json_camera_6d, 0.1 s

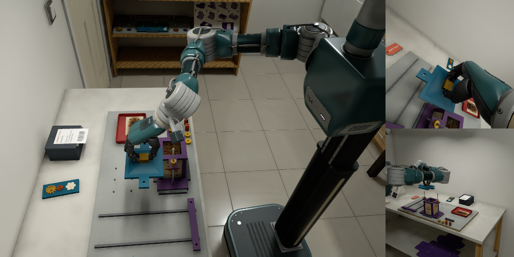R -140 81 839, -6 71 70, -99 2 -11, 21, tips 15 29 124, 24 64 125, 6 65 125, -10 43 56, -22 42 51. Base. Camera 916, 6 -70 -71
{"arm": {"position": [-0.140, 0.081, 0.839], "rotation": [0.096, 0.707, -0.701, -0.993, 0.023, -0.112], "gripper": 0.021, "thumb": [0.015, 0.029, 0.124], "index": [0.024, 0.064, 0.125], "middle": [0.006, 0.065, 0.125], "ring": [-0.010, 0.043, 0.056], "little": [-0.022, 0.042, 0.051]}, "base": [0.000, 0.000, 0.000]}

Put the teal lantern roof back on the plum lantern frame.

{"arm": {"position": [-0.114, 0.037, 0.857], "rotation": [0.096, 0.709, -0.699, -0.994, 0.028, -0.108], "gripper": 0.006, "thumb": [0.016, 0.047, 0.119], "index": [0.023, 0.056, 0.122], "middle": [0.006, 0.055, 0.121], "ring": [-0.010, 0.043, 0.056], "little": [-0.021, 0.042, 0.051]}, "base": [0.000, 0.000, 0.000]}
